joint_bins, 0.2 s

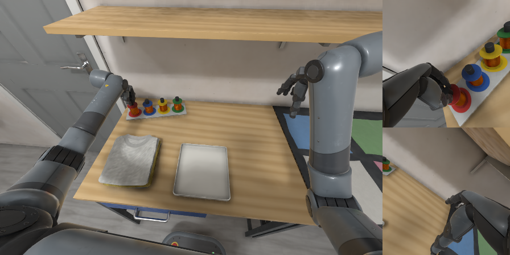R joints 34 25 -1 122 24 -115 23, 556 -252 1092, 0 0 -100, 100 0 0, 96, tips 17 -13 122, 29 106 123, 6 107 125, -18 107 121. L joints 34 42 -10 71 38 -65 10, 702 435 896, 0 0 -100, -100 -7 0, 13, tips 17 -33 123, 25 -62 124, 6 -62 124, -14 -43 57. Torso joints 649. Base. Head 9 49. Camera 127 12 1401, 65 10 -75, 15 -99 0

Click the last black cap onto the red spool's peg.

128 128 128 128 128 128 128 255 128 128 128 128 128 128 128 128 128 128 128 128 128 128 128 127 128 129 128 0 128 128 128 128 128 128 128 128 128 128 128 128 128 128 128 128 128 128
